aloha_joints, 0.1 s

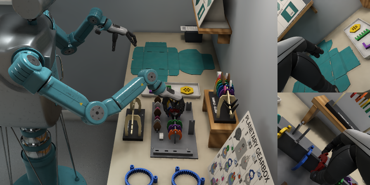R joints 56 11 -39 76 7 -77 44, 661 -138 67, 9 -2 -100, 98 -16 9, 30, tips 15 16 124, 15 77 125, 6 44 68. L joints 24 39 3 137 33 -96 26, 471 307 187, 21 0 -98, -98 0 -21, 96, tips 15 12 123, 21 -106 124, 4 -106 125. Torso joints 278. Base. Camera 360 -1424 1013, 9 84 -54, 99 -11 0
[0.417, 0.673, 0.045, 2.383, 0.581, -1.678, 0.446, 1.00, 0.015, 0.012, 0.123, 0.021, -0.106, 0.124, 0.004, -0.106, 0.125, 0.970, 0.186, -0.685, 1.324, 0.117, -1.346, 0.764, 0.31, 0.015, 0.016, 0.124, 0.015, 0.077, 0.125, 0.006, 0.044, 0.068, 0.278, 0.000, 0.000, 0.000]

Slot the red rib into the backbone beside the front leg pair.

[0.417, 0.673, 0.044, 2.384, 0.581, -1.679, 0.446, 1.00, 0.015, 0.012, 0.123, 0.021, -0.106, 0.124, 0.004, -0.106, 0.125, 0.991, 0.192, -0.668, 1.422, 0.132, -1.458, 0.754, 0.16, 0.016, 0.029, 0.122, 0.016, 0.064, 0.123, 0.006, 0.044, 0.066, 0.278, 0.000, 0.000, 0.000]
